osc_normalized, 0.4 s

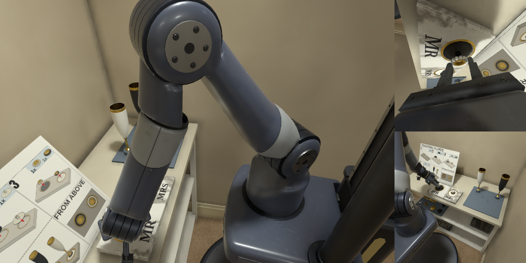R 438 149 63, 41 -41 -82, 71 71 1, 38. Base. Camera 142 444 638, 22 -77 -60, -96 -27 -2

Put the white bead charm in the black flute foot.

[0.035, -0.041, -0.059, 0.000, 0.000, 0.000, 1.00, 0.000, 0.000, 0.000]
